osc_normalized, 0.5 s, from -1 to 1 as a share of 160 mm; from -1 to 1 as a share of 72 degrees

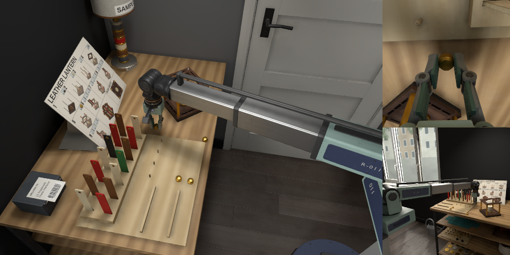R 889 -310 52, 0 0 -100, 100 1 0, 22. Base. Camera 604 458 917, 12 -66 -74, -98 -19 1

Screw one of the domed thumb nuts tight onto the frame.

[-0.126, -0.447, 0.529, -0.001, -0.002, 0.137, 0.76, 0.000, 0.000, 0.000]
